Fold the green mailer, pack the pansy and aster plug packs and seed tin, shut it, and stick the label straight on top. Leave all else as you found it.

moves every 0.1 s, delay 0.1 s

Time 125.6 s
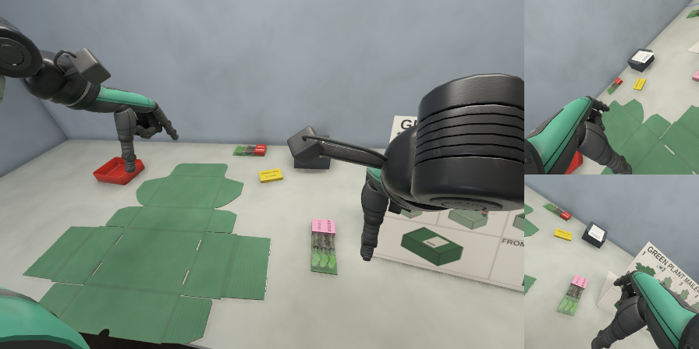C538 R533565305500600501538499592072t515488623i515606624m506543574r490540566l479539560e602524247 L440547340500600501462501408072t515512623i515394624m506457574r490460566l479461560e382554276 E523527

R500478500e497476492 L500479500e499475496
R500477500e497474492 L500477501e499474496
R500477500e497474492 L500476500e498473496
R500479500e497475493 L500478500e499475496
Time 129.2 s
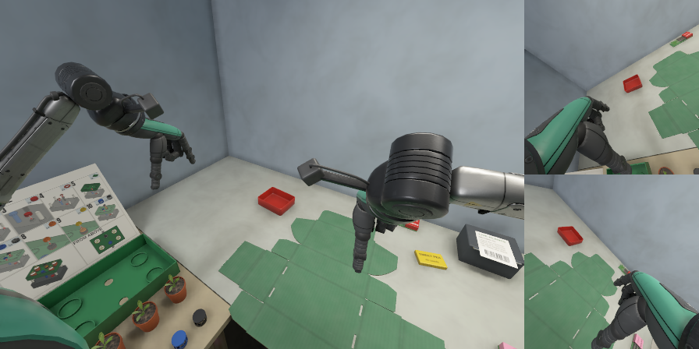C531 R538574318500600500539500592072t515488623i515606624m506543574r490540566l479539560e604528251 L446556354500600500461500408072t515512623i515394624m506457574r490460566l479461560e387558285 E523527

hold
hold
hold
hold
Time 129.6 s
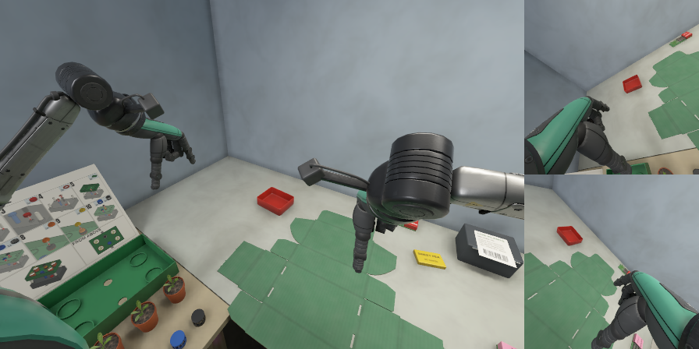C531 R538574318500600500539500592072t515488623i515606624m506543574r490540566l479539560e604528251 L446556354500600500461500408072t515512623i515394624m506457574r490460566l479461560e387558285 E523527

hold
hold
E492509
E470532
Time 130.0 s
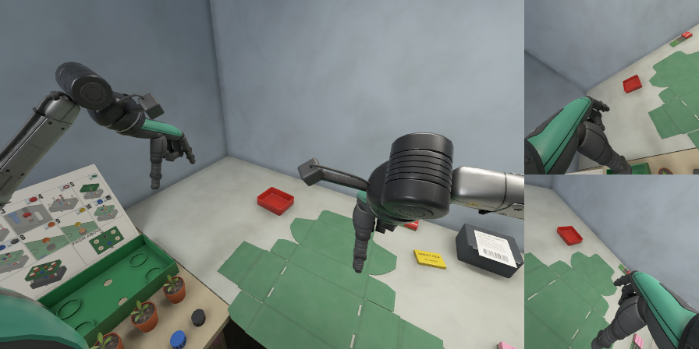C531 R538574318500600500539500592072t515488623i515606624m506543574r490540566l479539560e603528252 L445556353500600500462500408072t515512623i515394624m506457574r490460566l479461560e386558285 E523528

E442562
E422584
E421585
E442562
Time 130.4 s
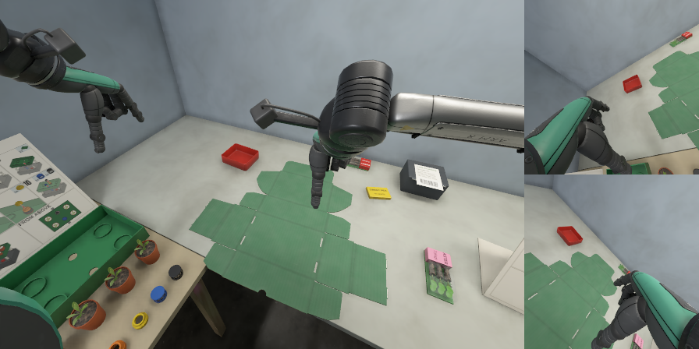C548 R513567329500600500513500599072t515488623i515606624m506543574r490540566l479539560e593522282 L414550339500600500487500401072t515512623i515394624m506457574r490460566l479461560e375552258 E508544

hold
hold
hold
hold
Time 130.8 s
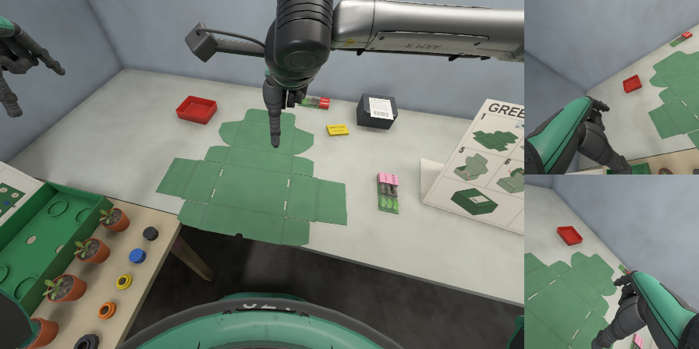C555 R501565332500600500502500600072t515488623i515606624m506543574r490540566l479539560e587520294 L402547331500600500498500400072t515512623i515394624m506457574r490460566l479461560e373550246 E501551

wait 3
R500500499
R499502497498500502500
R497506493495500504500
R495509489492500506500e502505499
R493511485489501507500e503505499
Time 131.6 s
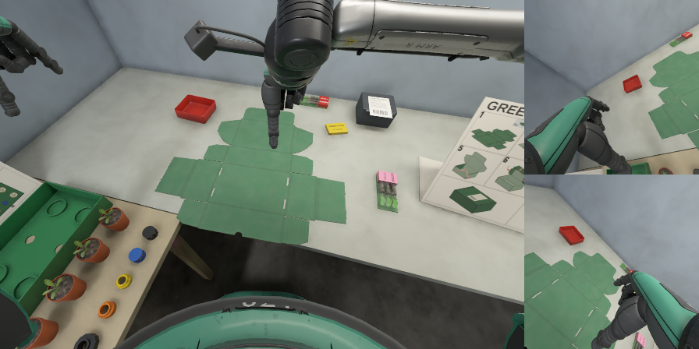C555 R500567330497600495502505600072t515488623i515606624m506543574r490540566l479539560e588521294 L402547331500600500498500400072t515512623i515394624m506457574r490460566l479461560e373550246 E501551

R491513481485501510500e504506498
R488513476482502512500e507507497
R486513471479503515500e508510496
R484510467476504517500e509511495
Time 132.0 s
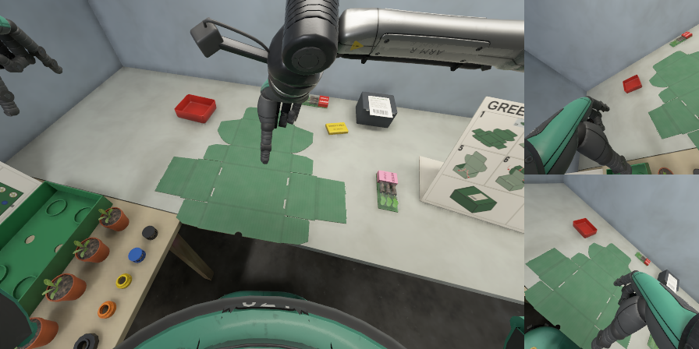C555 R496572321482595474502527596072t515488623i515606624m506543574r490540566l479539560e590524293 L402547331500600500498500400072t515512623i515394624m506457574r490460566l479461560e373550246 E501551

R483507464473506518500e511513494
R480500463471508520500e509514494
R479494463468510521500e511515493
R478486465465513523500e512516491
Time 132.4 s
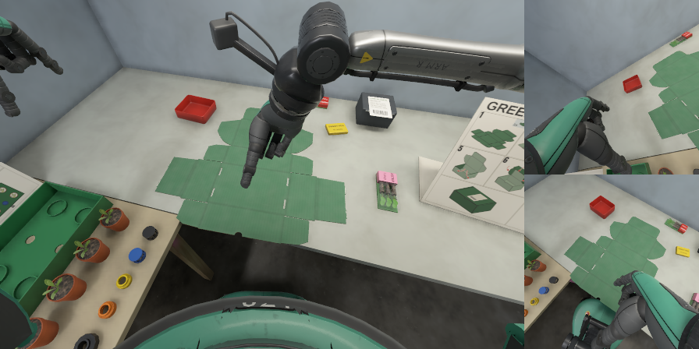C555 R487573305456570445499561579072t515488623i515606624m506543574r490540566l479539560e594530291 L402547331500600500498500400072t515512623i515394624m506457574r490460566l479461560e373550246 E501551

R479478469462515523500e513516490
R480470476459518523500e513516489
R483465485457520523500e514517487
R486460497455522522500e514517486
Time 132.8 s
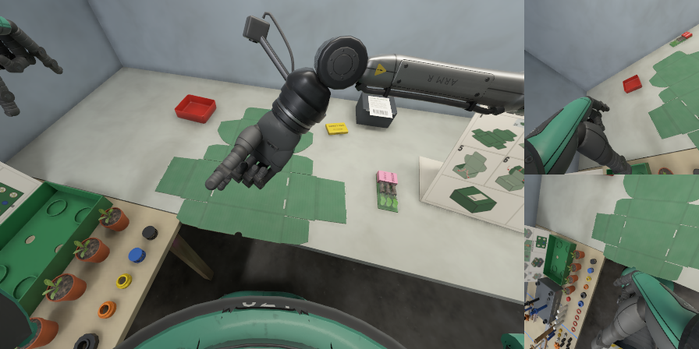C555 R477561293426517434487592538072t515488623i515606624m506543574r490540566l479539560e599536286 L402547331500600500498500400072t515512623i515394624m506457574r490460566l479461560e373550246 E501551

R491460509453524521500e513517485
R497462522451526520500e513516484
R503468534449527518500e515515482
R510477544447528516500e513515482
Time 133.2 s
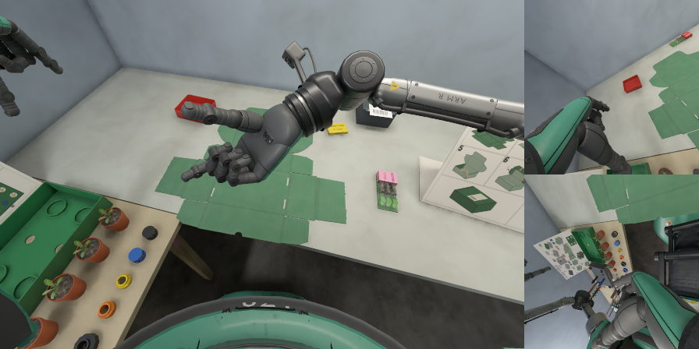C555 R474543299412460473464592483072t515488623i515606624m506543574r490540566l479539560e604542280 L402547331500600500498500400072t515512623i515394624m506457574r490460566l479461560e373550246 E501551

R516489551446528515500e513514481
R523502555445528513500e512513481
R528516555445527511500e512511480
R533530551445526509500e511511480
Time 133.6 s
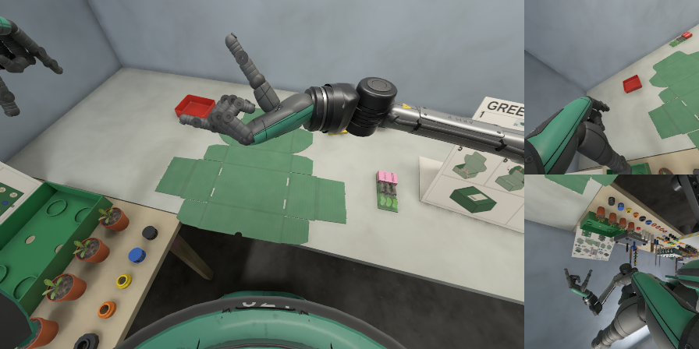C555 R481540323425451544434552445072t515488623i515606624m506543574r490540566l479539560e609546273 L402547331500600500498500400072t515512623i515394624m506457574r490460566l479461560e373550246 E501551

R536541543446525508500e510509480
R537552534446524507500e510508480
R537558523447522506500
R536561511449520505500
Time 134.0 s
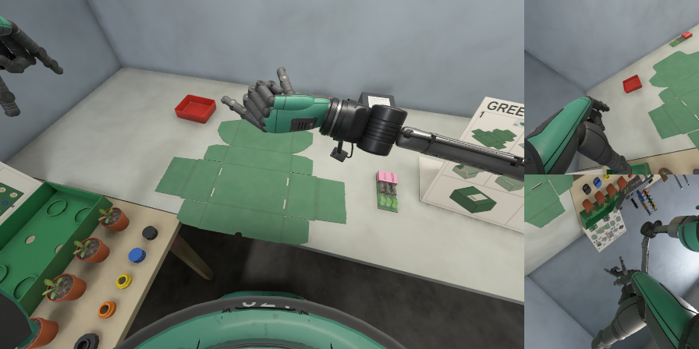C555 R497561341452498587412502452072t515488623i515606624m506543574r490540566l479539560e613549265 L402548331500600500498500400072t515512623i515394624m506457574r490460566l479461560e373550246 E501551

R534562500451519504500e509504482
R531560489453517503500e507504483
R527556481455515503500e506502485
R524549475458513502500e506500486
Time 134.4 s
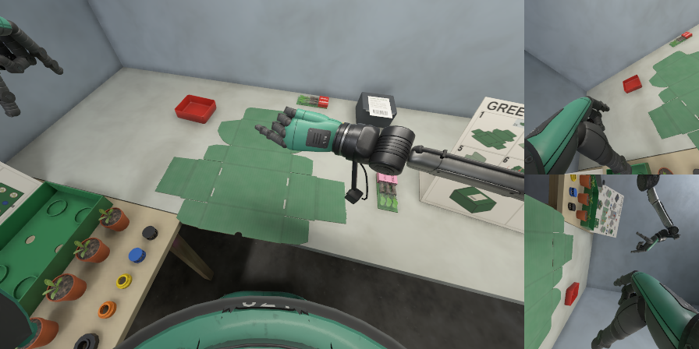C555 R511588340472555579405474485072t515488623i515606624m506543574r490540566l479539560e616550258 L402548331500600500498500400072t515512623i515394624m506457574r490460566l479461560e373550246 E501551

R520543471462512502500e505500488
R516536468465510502500e505499489
R514529469469508502500e504498490
R511523470472507502500e503498492
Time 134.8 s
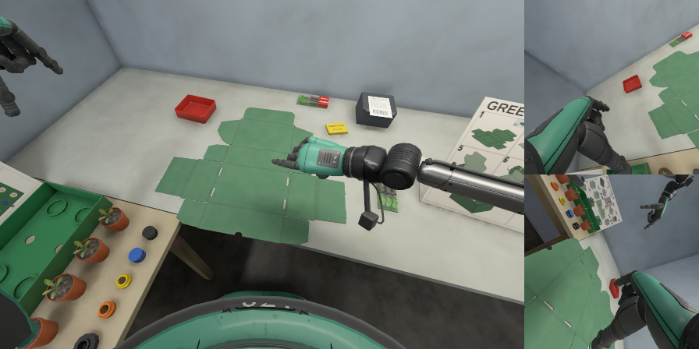C555 R520606326480588543406471516072t515488623i515606624m506543574r490540566l479539560e618550253 L402547331500600500498500400072t515512623i515394624m506457574r490460566l479461560e373550246 E501551

R509517473476506501500e503499493
R506513476480504501500
R504509481485503501500
R503506487489502501500
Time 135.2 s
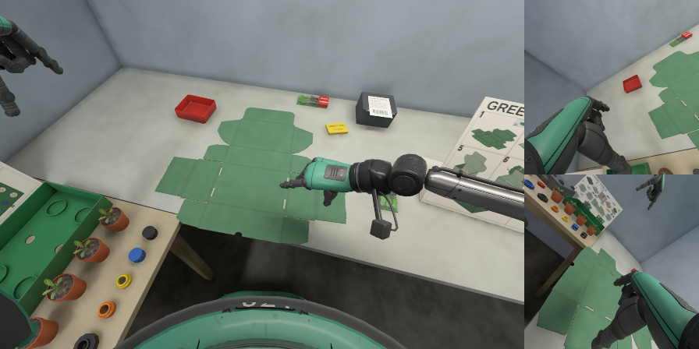C555 R523613314481597515408477531072t515488623i515606624m506543574r490540566l479539560e619549251 L402547331500600500498500400072t515512623i515394624m506457574r490460566l479461560e373550246 E501551

R502503492493502500500
R501501496
hold
R500500500
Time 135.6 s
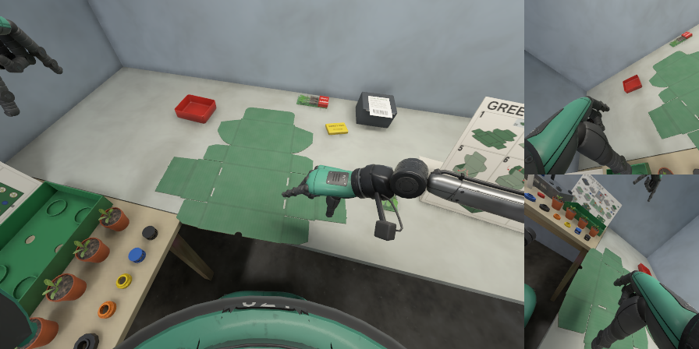C555 R524615311481598507409479535072t515488623i515606624m506543574r490540566l479539560e620549251 L402547331500600500498500400072t515512623i515394624m506457574r490460566l479461560e373550246 E501551

hold
Rt500502500i500499500 L501501501t500498500i500501500
R500502500t500507502i500493502 L509516508501506499500t500493502i500507502
R500505500t500512501i500488501 L520534519502513499500t500488501i500512501
R500507500t500508501i500492501 L527547526503517498500t500492501i500509501
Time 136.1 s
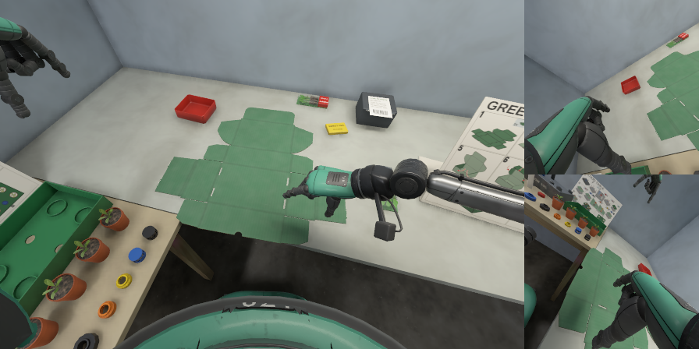C555 R524616311481598507409479535061t515495625i515598626m506543574r490540566l479539560e619549251 L406554335501600501490501401061t515505625i515402625m506457574r490460566l479461560e374553246 E501551

R500507501i500495500 L528549527504518498500i500505500
R500508501t500503500i500496500 L528550527504518498500t500497500i500503500
R500508500 L528549527504518498500t500496500
R500507500t500501500i500499500 L529549527504518497500t500499500
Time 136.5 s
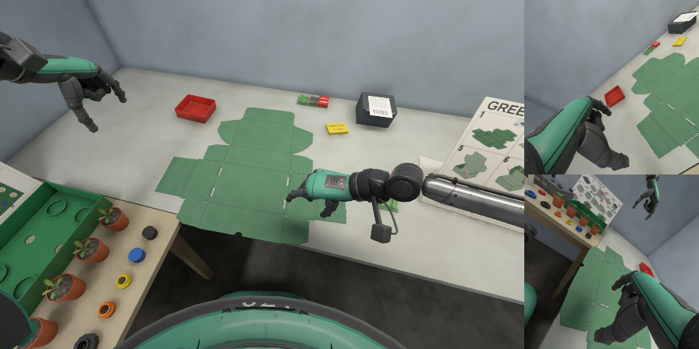C555 R524619311481598507409479535052t515501625i515591625m506543574r490540566l479539560e619551251 L418574346504600505465506407052t515499625i515408625m506457574r490460566l479461560e378561250 E501551

R500507500t500510501i500490501m500500498r500500498l500500499 L529549527504518497500t500490501i500511501m500500499r500500498l500500499
R500507500t500502500i499500500m500501500r500501500l501500500 L528550527504518498500t500501500i500501500m500500501r500499500l501500500
R500507500t500506500i500493500m500500499r500500499l500500499 L528550527504518498500t500492500i500508500m500500499r500500499l500500499
R500507500t500497499i500505499m500500501r500500501l500500501 L528550527505518498500t500504499i500495499m500500501r500500501l500500501
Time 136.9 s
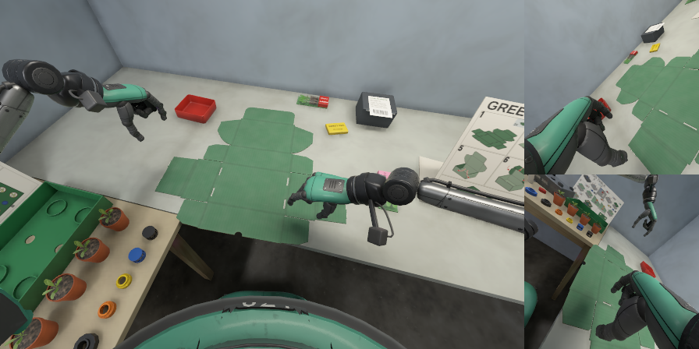C555 R524622311481598507409479535045t515505625i515587626m506544574r490540566l479539559e618552251 L429594357509599507442511419045t515495625i515414626m506457574r490460565l479461559e387570257 E501551

R500507500 L528549527505518498500t500502499
R500507500 L528549527504518498500
R500507500 L528549527504518498500
R500508500 L528549528504518498500
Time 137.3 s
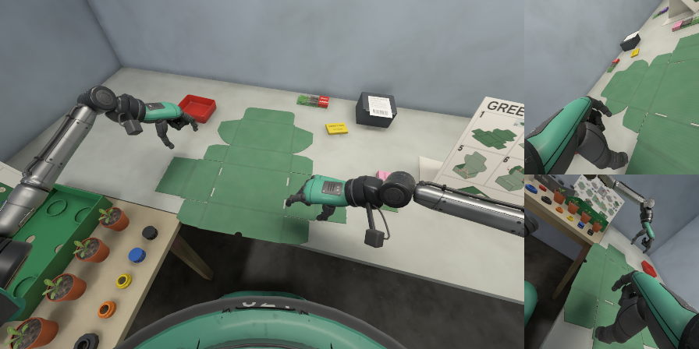C555 R524625311481598507409479535049t515503624i515591625m506544574r490540566l479539560e618553252 L441614368514599509424517437049t515497624i515410625m506457575r490460566l479461560e400577269 E501551

R500507500501499500500 L527548527504518498500
R500505500 L520533519503512499500
L510514508
L501501501501501500500
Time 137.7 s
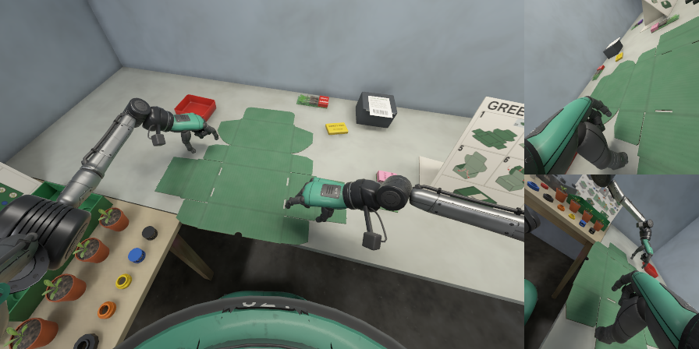C555 R523627311481598508408479534049t515503624i515591625m506544574r490540566l479539560e617554251 L449627376518598510415520452049t515497624i515410625m506457575r490460566l479461560e412576279 E501551

hold
hold
R501512499 L504508498
R501523498 L507515496
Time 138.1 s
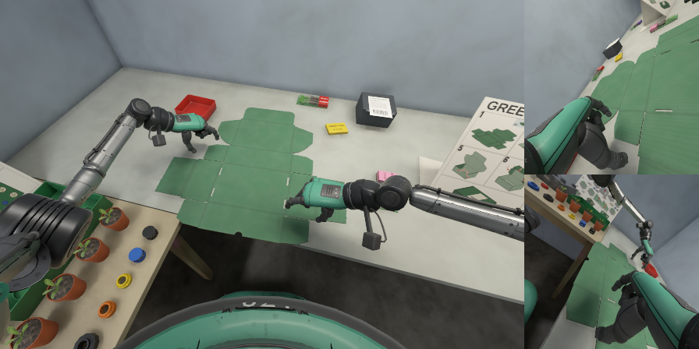C555 R524629311481598508408479534049t515503624i515591625m506544574r490540566l479539560e617555252 L450628376518598510415521452049t515497624i515410625m506457575r490460566l479461560e413577280 E501551

R499522500 L508516493
R498512505 L506509493
R503505511500498500500 L506504495500498500500
R510501516500496500500 L507502497500496500500
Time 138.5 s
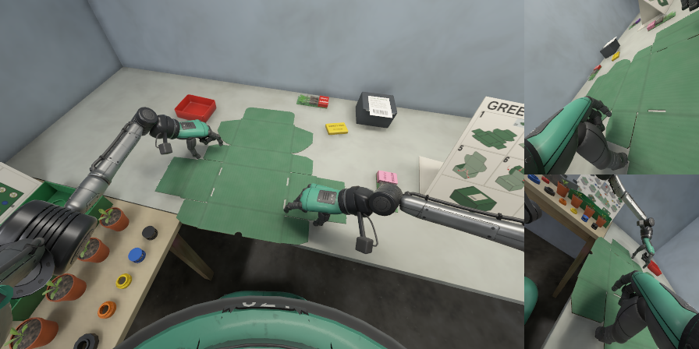C555 R523635312480598507408479533050t516502624i515591625m506544574r490540566l479539560e615558254 L453632374518598511415521452049t513497624i515410625m506457575r490460566l479461560e414579278 E501551

R517501521500495500500 L508502500500494500500
R520501523500494500500t497500500 L508502503500493500500
R521500522500493500500 L508502503500493499500t502499501
R521500522501493500500t496499500 L508502503500493499500
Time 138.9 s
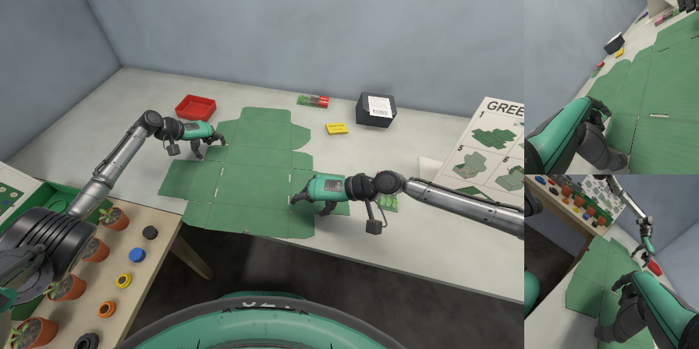C555 R531635320480598505406480526048t516504624i515591625m506544574r490540566l479539560e614559256 L455632375517598512420521444051t514499624i515410625m506457575r490460566l479461560e414581276 E501551

R520500523501493500500t497498500 L508503503500493499500t503497501
R518500521500493500500 L509503503500494500500t503495501
R513497513t498498500 L506500502500496500500t504494501
R507492504500498501500 L502495502
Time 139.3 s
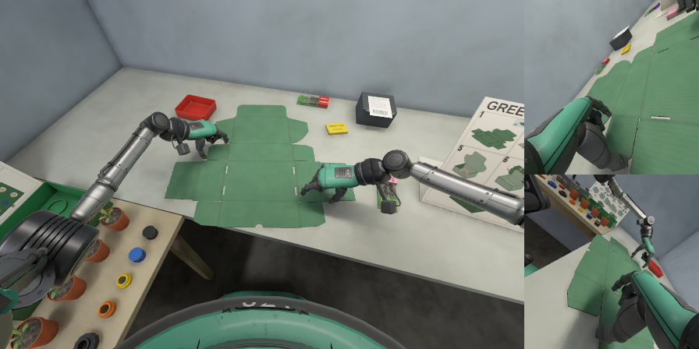C555 R538635328480598504404479518050t514503624i515591625m506544574r490540566l479539560e612561259 L458632376515598513424520438050t515499625i515410625m506457575r490460566l479461560e414582275 E501551

R503485498t500499500 L498486502t503495500
R502480497t501501500 L498479503t501498500
R501485497 L498485501t499501499
Rt501501500 Lt498503499
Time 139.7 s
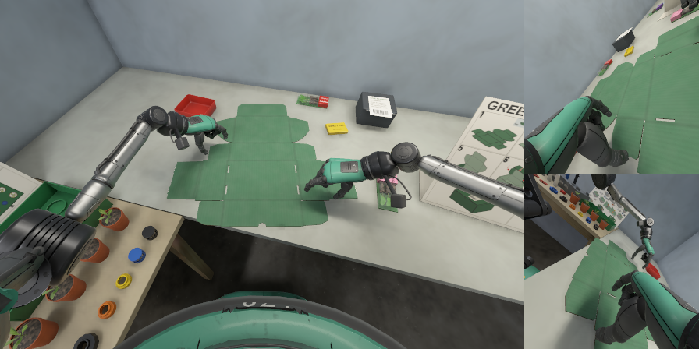C555 R539628327479598504404479517049t514503624i515591625m506544574r490540566l479539560e614558257 L457626376516598513424520438046t517495625i515410625m506457575r490460566l479461560e413581275 E501551

R500500500
hold
hold
L500499500
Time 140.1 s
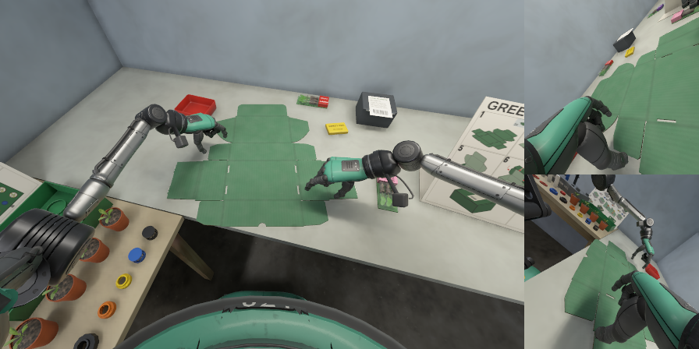C555 R539628327479598504404479517049t515503625i515591625m506544574r490540566l479539560e614558257 L457626376516598513425520438049t516497624i515410625m506457575r490460566l479461560e413581275 E501551

hold
L500498500
hold
hold
hold
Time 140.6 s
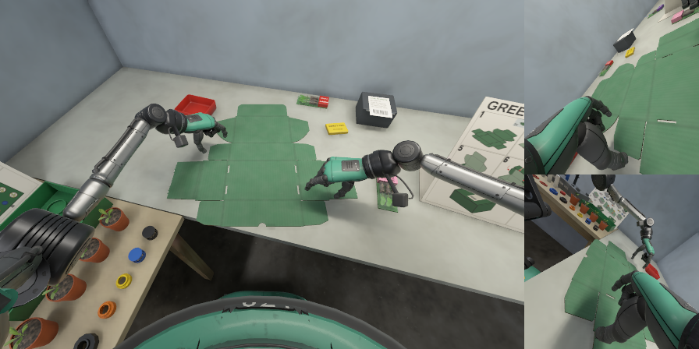C555 R539628327479598504404479517049t515503625i515591625m506544574r490540566l479539560e614558257 L457626376516598513425520438049t516497624i515410625m506457575r490460566l479461560e413581275 E501551

R488502494499510499500t501503497i500494492e504493498 L509500494499505501500
R476504488499520498500t501508490i501488483e506491495 L517500487499509503500
R472504485499523498500t501512483i501489484 L521499485498511504500
R474503486499521499500t500509485i500497492 L518499486498510504500
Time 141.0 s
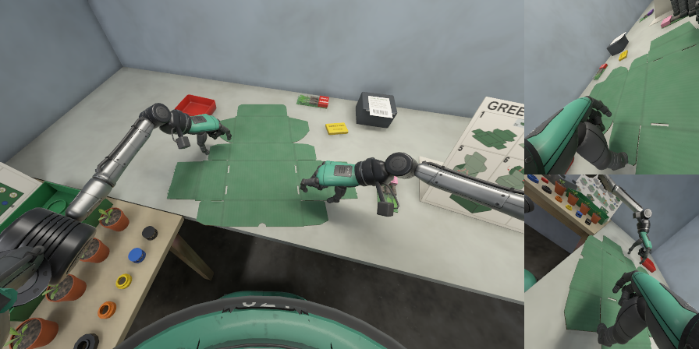C555 R532630324483598507409482537034t516512615i516578610m506544574r490540566l479539560e615555256 L462626372513599510418517445049t515497624i515410625m506457575r490460566l479461560e413581276 E501551

R475503487498519499500t499503492i500498497 L517499488498509503500
R474504487498519499500t499500501l500500499e494519493 L517500488498509503500
R474504488499519499500t500501499i500500499e490530487 L518500488498510503500
R474505488499522498500t500504499i500497500 L519500486498511504500
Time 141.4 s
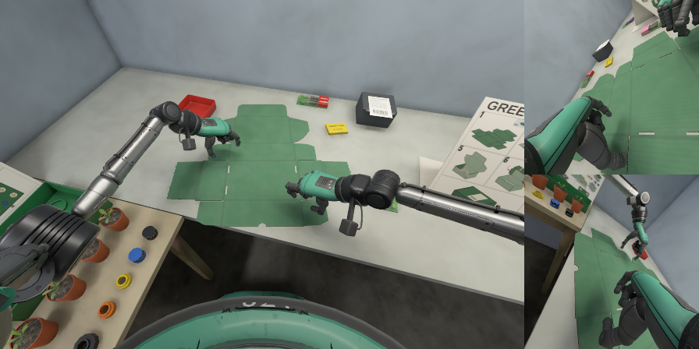C555 R521632318486599508422484560029t516516608i516577607m506544574r490540566l478539559e613562253 L469626367510599506411511456049t515497624i515410625m506457575r490460566l479461560e415580277 E501551

R472504488499524498500t501508497i501493498m500500497r500500497l501500498 L521499484498511504500
R470505487499526498500t500500499i500499500m500499500r499500500l501500500 L522499483498512504500
R470505487499526498500t500498500m500500501r500500501 L522499484498512504500
R470506486499526497500i499504501 L522500484498512504500
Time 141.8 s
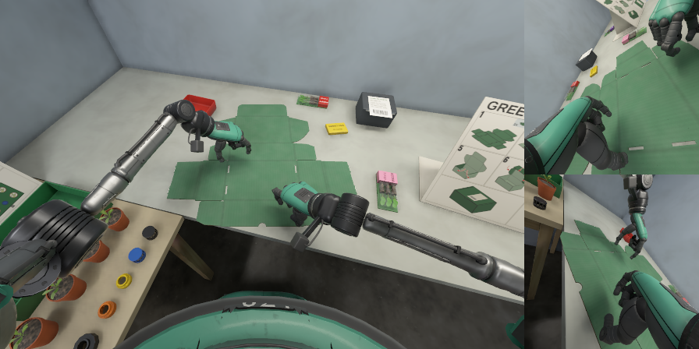C555 R509633313492599510447487584025t516519606i516574607m506543574r490540566l479539559e602579248 L478626361504600503404505472049t515497624i515410625m506457575r490460566l479461560e418580279 E501551

R470505487499525497500l500500501 L522500484498512504500
R479504490499518498500 L515499489498508503500
L507499495
R499501499
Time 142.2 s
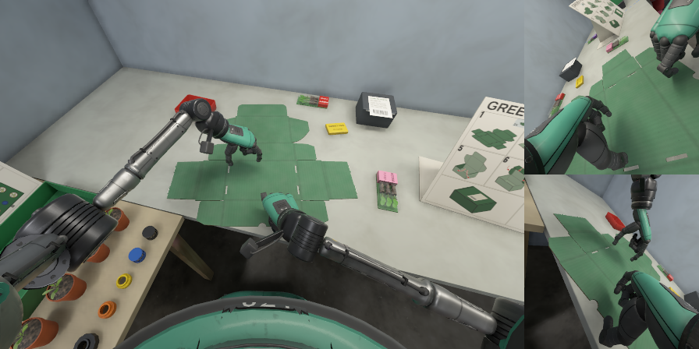C555 R501635309497599510469489595027t516518607i516576607m506544574r490540566l479539560e589590244 L484626356500600500402500483049t515497624i515410625m506457575r490460566l479461560e421580281 E501551

hold
hold
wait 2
L500501500
hold
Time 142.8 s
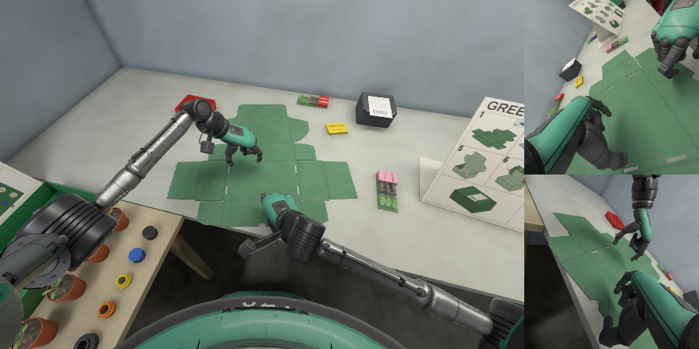C555 R501635309497599510469490594027t516518607i516576607m506544575r490540567l479539560e589590244 L484626356500600500402500482049t515497624i515410625m506457575r490460566l479461560e421580281 E501551

hold
hold
R499505500 L500509499
R499510500 L501517499
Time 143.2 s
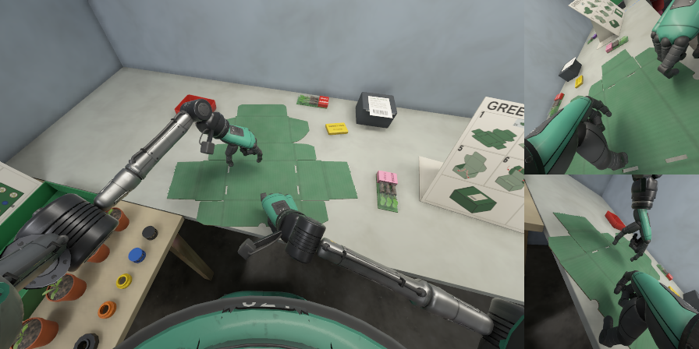C555 R501635309497599510469490594027t516518607i516576607m506544575r490540567l479539560e589590244 L484627356500600500402500482049t515497624i515410625m506457575r490460566l479461560e421580281 E501551

R499513500 L501521499
R499511500 L500517500
R500510499 L500515499
R500509500 L500513500
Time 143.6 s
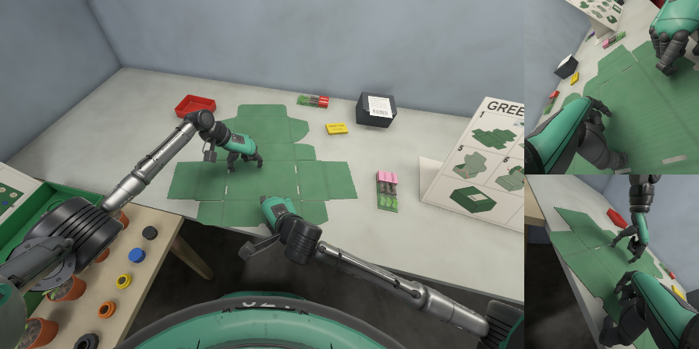C555 R501640309497599510469490594027t516518607i516576607m506544575r490540567l479539560e588591243 L484634356501600500402501482049t516497624i516410625m506457575r490460566l479461560e423581280 E501551

R500507506 L499513499i499499500
R500504513 Lt499499501
R501504513 Li499498501
Lt500498501i500497501
